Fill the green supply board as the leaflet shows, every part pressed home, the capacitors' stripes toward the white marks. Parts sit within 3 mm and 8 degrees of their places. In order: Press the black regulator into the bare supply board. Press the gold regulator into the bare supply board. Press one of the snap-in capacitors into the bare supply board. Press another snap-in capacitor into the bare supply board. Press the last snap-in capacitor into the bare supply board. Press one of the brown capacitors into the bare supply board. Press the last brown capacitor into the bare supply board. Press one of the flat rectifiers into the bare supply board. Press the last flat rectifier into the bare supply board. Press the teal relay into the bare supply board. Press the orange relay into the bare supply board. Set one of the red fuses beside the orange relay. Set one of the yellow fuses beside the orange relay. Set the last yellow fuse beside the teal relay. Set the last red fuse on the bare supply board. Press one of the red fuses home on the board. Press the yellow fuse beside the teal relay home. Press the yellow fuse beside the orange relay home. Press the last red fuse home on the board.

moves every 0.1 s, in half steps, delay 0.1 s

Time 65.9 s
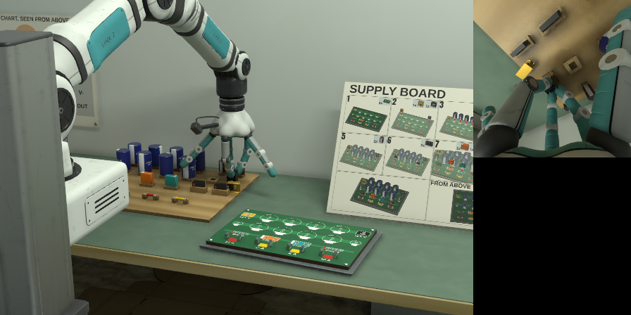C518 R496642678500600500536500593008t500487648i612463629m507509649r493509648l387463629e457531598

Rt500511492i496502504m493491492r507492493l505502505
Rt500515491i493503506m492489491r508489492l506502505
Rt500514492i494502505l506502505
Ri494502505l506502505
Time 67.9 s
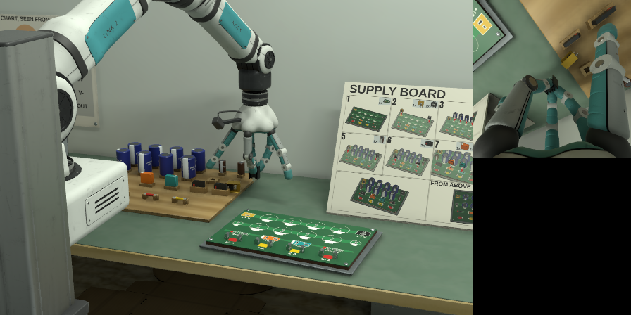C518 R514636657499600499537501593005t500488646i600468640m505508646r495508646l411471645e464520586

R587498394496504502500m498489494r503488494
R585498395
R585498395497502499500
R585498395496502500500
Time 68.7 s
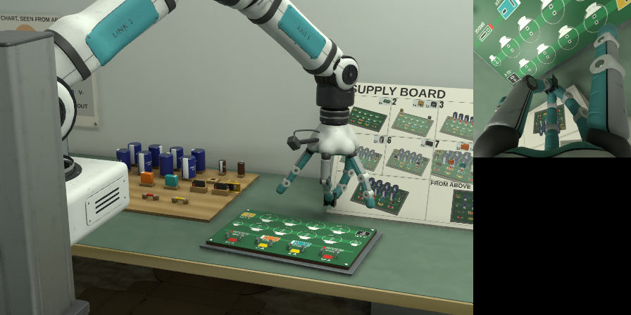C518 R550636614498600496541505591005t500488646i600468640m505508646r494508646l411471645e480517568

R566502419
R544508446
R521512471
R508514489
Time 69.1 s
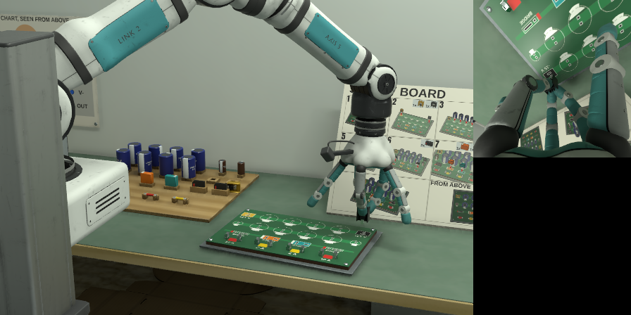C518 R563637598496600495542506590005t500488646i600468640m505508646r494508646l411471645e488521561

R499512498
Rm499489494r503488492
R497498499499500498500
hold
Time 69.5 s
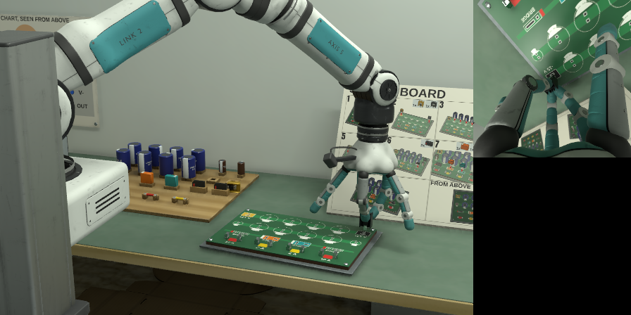C518 R563640598497600494542507590005t500488646i600468640m506507646r494507646l411471645e489523561

hold
hold
Rr502488494
R494498501
hold
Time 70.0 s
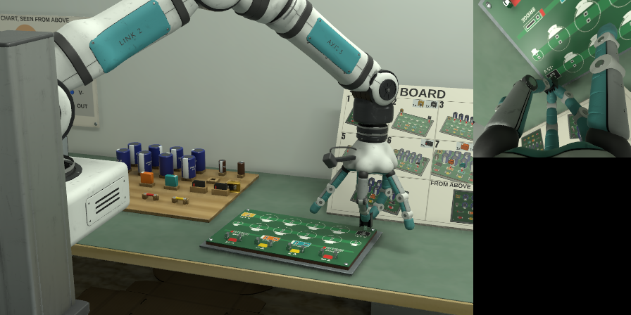C518 R563640598497600494542507590005t500488646i600468640m506507646r494507646l411471645e489522561

hold
hold
R496500500503502501500
R495504503503504501500
R496504502
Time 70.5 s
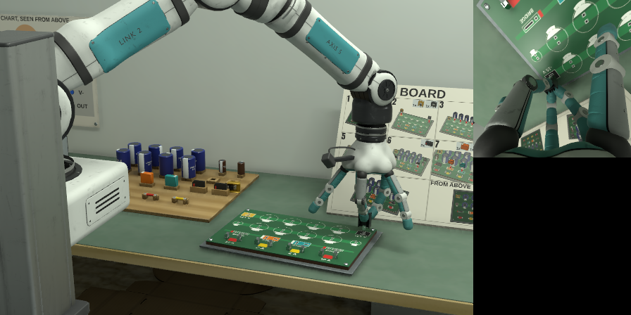C518 R562640598497600495543506590005t500488646i600468640m506507646r493507646l411471645e488522561

R498504501
R497504499
R497504499
R497506499
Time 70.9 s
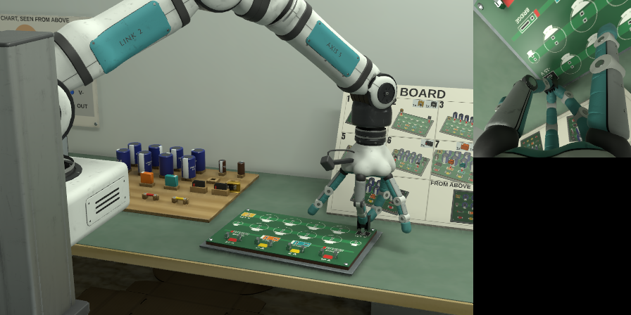C518 R562641599497600495544506590005t500488646i600468640m506507646r493507646l411471645e489523561

R499510498t500515491m499490495
R498518496
R496524497
R496530500
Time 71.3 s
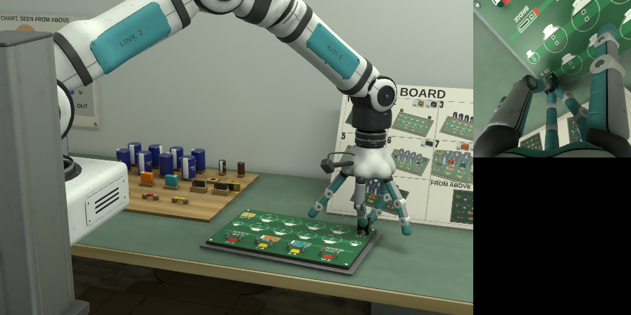C518 R563643598497600495544506590005t500488646i600468640m506508646r493507646l411471645e489524561

R496532500t500513493m492490493r508491493
hold
hold
hold
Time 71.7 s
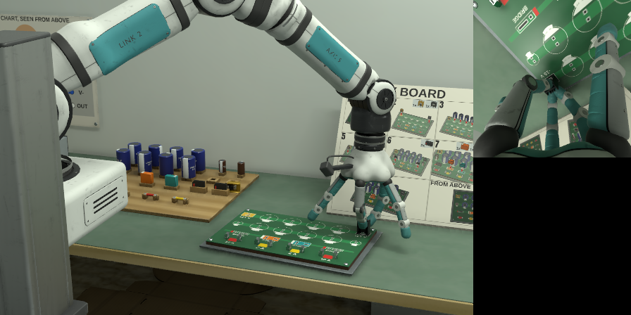C518 R562644598497600495544506590005t500489645i600468640m505509646r495509646l411471645e490525562

R498516501
R498506501
R497498499
R497494499
R497494499502500499500
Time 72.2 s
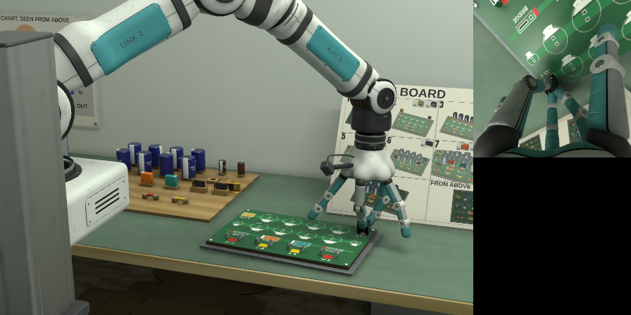C518 R562644598497600495544506590005t500488646i600468640m505508646r495508646l411471645e489524562

R497494499
hold
Rt500514491m494490493
Rt500511493m496493495r505493495
R497498499t500504498m498497498r502498498
R497500499t500499500m501500500r499500500
Rr499500500
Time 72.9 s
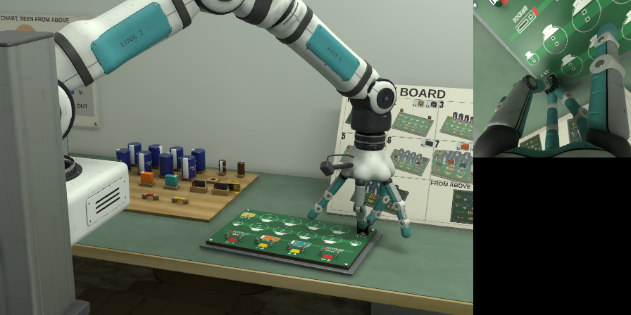C518 R562644598497600495544505590007t500487647i600468640m505509647r494509646l411471645e489524561

Rt500499500m500501500r500501500
Rt500499500
R499498498t500497499m501502499r499502499
R499492498t500493499i504499497m504506499r497505499l492498496
R497482499t500494500i509497493r497505500l487496492
R497464499t500497501i509497493l484495490
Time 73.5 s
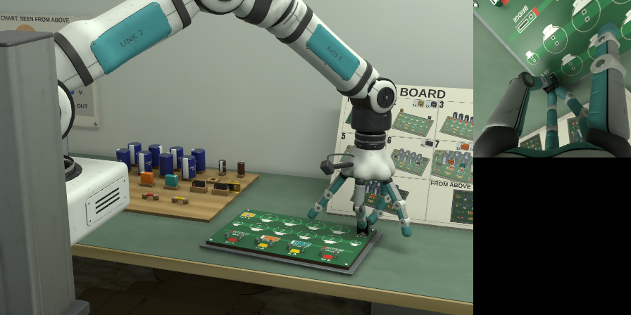C518 R562643598497600495544506590016t500482646i601467639m508512646r491512646l407470644e489524561

R497450499t500500501i509497492m502502501r498502501l487496491
R499458498t500501500i505498495l490496492
R499474498l492497494
hold
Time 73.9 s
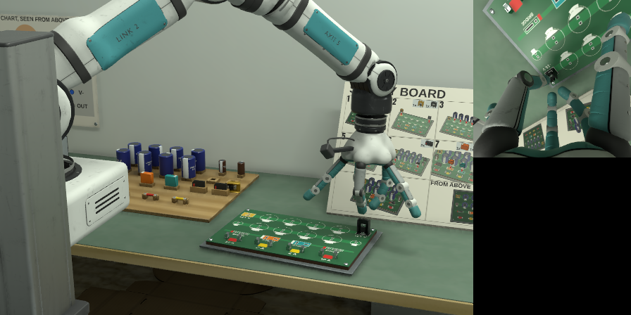C518 R562634598497600495544505590022t500481647i608465634m511516647r489515646l391464632e487519560

R497494499i502499498
R497498499l498500499
Rl499500499
hold
hold
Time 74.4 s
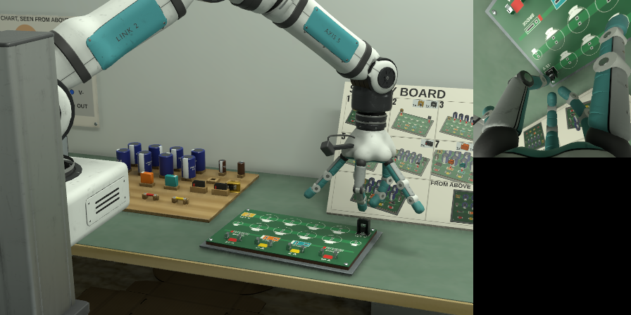C518 R562634598497600495544506590022t500481646i607465634m511516647r489515646l387463629e487519560

Rt500489500i498501501m502503500r510487494l497499497
Ri493502505r513482486l508502506
Ri488504509m502502500r513482486l509503507
Rt500496500i476508513r512484483l520507514
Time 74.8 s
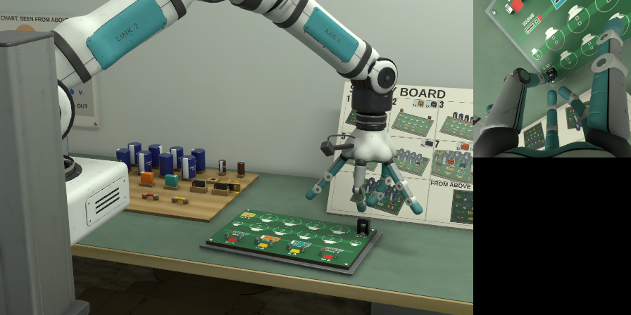C518 R562634598497600495544506590021t500473646i602467638m512517647r496506642l391465633e487519560

Ri475508512r511486482l524508513
Ri474508510r510487481l525508512
Ri474509507r506491484l526508509
Ri479507504r503495487l527508506
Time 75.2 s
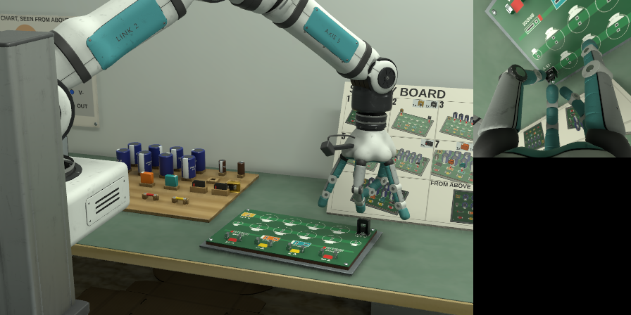C518 R562634598497600495544506590030t500469646i576475652m513518647r510487621l420474651e487519560

Ri484506502r501498490l524508504
Ri488504500r501499491l522507502
Rt500503498i491503499r500500491l517506500
Rt500502498i492503499r500500491l512504499
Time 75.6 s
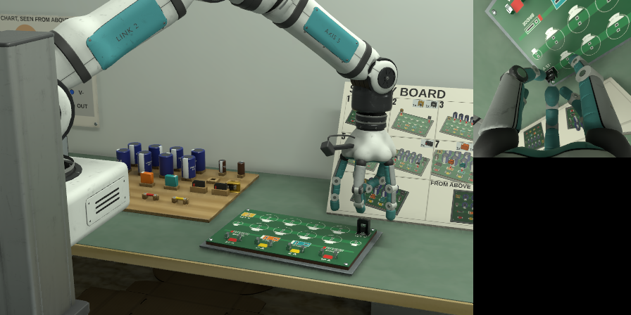C518 R562634598497600495544506590034t500470647i552483656m513518647r513482605l451484657e487519560

Rt500499500i510497496r500500491l489497498
Ri492503498r500501493l507502498
Ri489503497l510503497
Ri483505497l515505497
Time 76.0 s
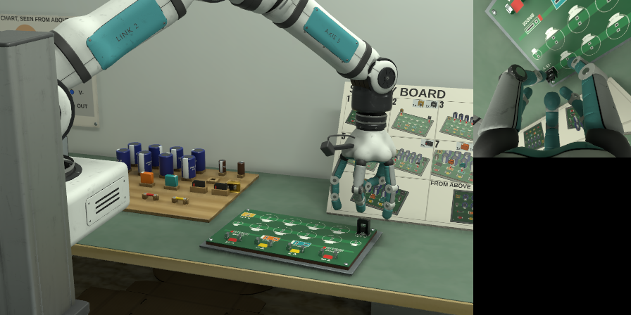C518 R562634598497600495544506590033t500470646i552483653m513518647r513483596l453485656e487519560

Ri488504496l512504496
Ri491503496l510503496
Ri493502496l509503496
Rl508503495
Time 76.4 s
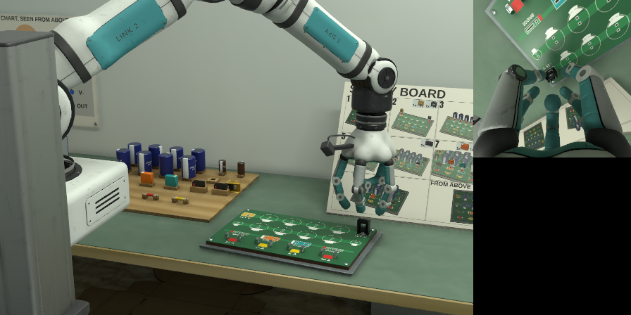C518 R562634598497600495544506590033t500469646i533489649m513518647r513483594l472491651e487519560

hold
hold
hold
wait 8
R493492504501502502500
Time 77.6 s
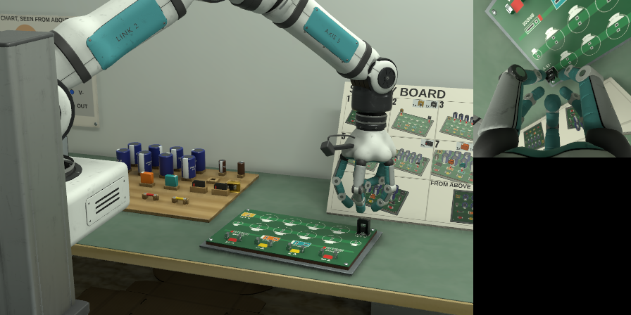C518 R562634598497600495544506590033t500469646i530490647m513518647r513483594l479493647e487519560

R486488512502506504500
R471490531505514509500
R453496549506520517500
R442498562508526520500
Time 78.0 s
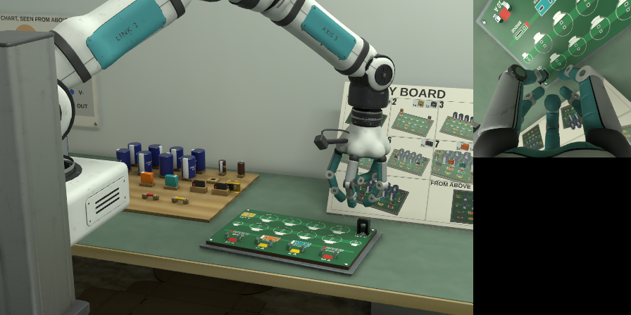C518 R558632604492600498550506586033t500469646i530490647m513518647r513483594l479493647e486519561

R436500567507530523500
R434498568507530523500
R435498570507530526500
R435498570505530527500
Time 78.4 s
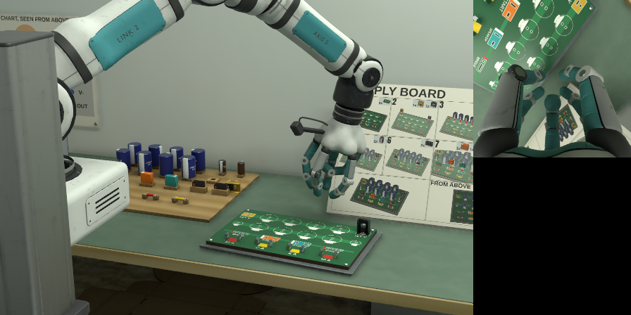C518 R544632619475597507567512574033t500469646i530490647m513518647r513483594l479493647e485521566

R435500570503528528500
R435498570503528528500
R434500568501528529500
R434498568501528529500
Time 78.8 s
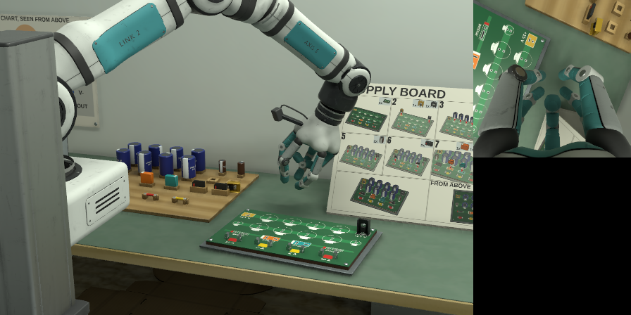C518 R529633635458590516577526558033t500469646i530490647m513518647r513483594l479493647e484525571

R434500568499526530500
R437506569498526530500
R437514569497524529500
R440528563497522529500
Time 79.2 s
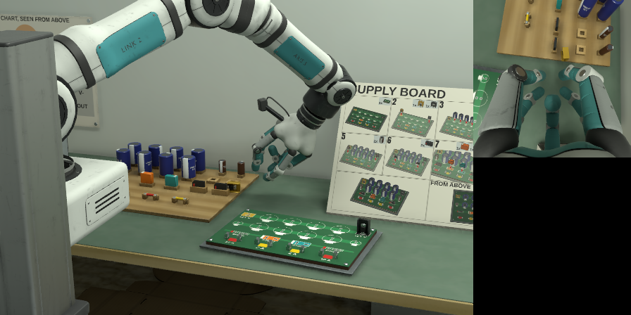C518 R514633651443579524579545541033t500469646i530490647m513518647r513483594l479493647e483532577

R447540554497518524500
R465536536498512517500
R481520516500506509500
R493506504
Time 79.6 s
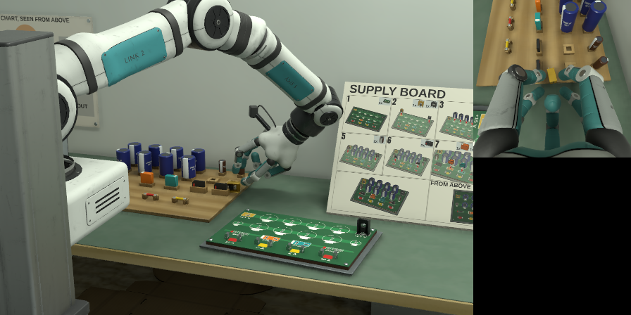C518 R505641662435570529576558531033t500469646i530490647m513518647r513483594l479493647e483542583

hold
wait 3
R501500497
hold
R501498497
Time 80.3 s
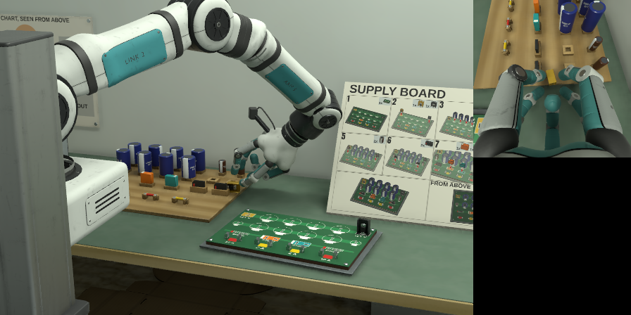C518 R504641662434570529575558531033t500469646i530490647m513518647r513483594l479493647e483543584

hold
hold
hold
R493502499500502500500
R487506500500504500500
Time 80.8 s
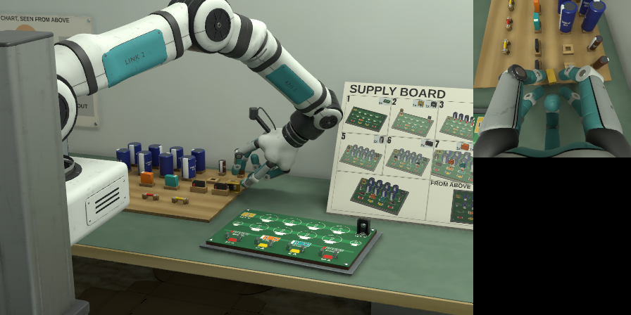C518 R504641662434570529575558531033t500469646i530490647m513518647r513483594l479493647e483543584

R481510503
R481514507
R483516506
R485512506
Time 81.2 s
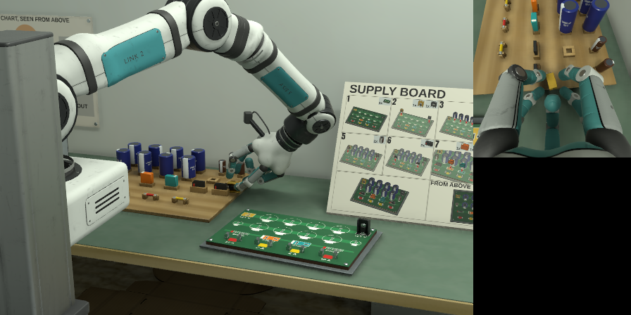C518 R500645663435570530576558529033t500469646i530490647m513518647r513483594l479493647e482543585

R488508502
R494506501
R497502499
hold
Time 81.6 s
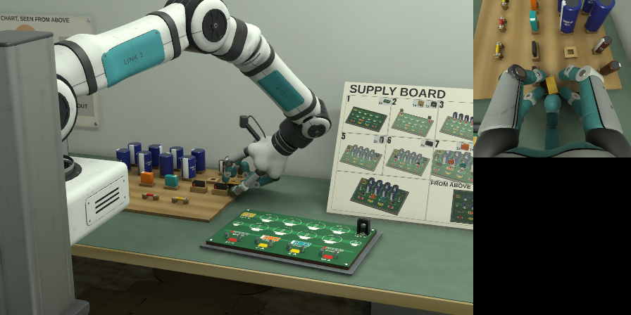C518 R499647664435570530576558529033t500469646i530490647m513518647r513483594l479493647e481544586

hold
Rm494492500l510503500
hold
hold
hold
